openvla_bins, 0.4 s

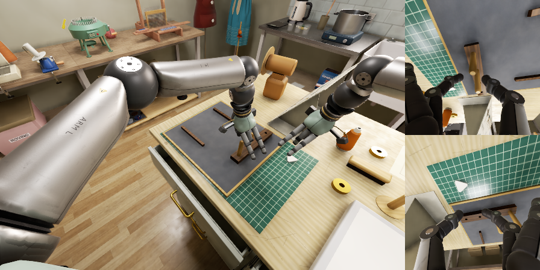R 380 16 671, -11 55 83, -85 39 -37, 34, tips 0 -27 145, 23 102 129, 0 25 147, -23 101 131. L 163 11 708, 19 61 77, -42 -65 63, 34, tips 0 27 145, 23 -102 129, 0 -25 147, -23 -103 129. Base. Head 8 46. Camera 672, 0 -69 -72

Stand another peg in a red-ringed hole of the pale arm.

128 128 128 128 128 128 69 128 128 128 128 128 128 128 128 128 128 128 128 128 144 145 128 128 128 68 128 128 128 128 128 128 128 128 128 128 128 128 128 128 128 128 128
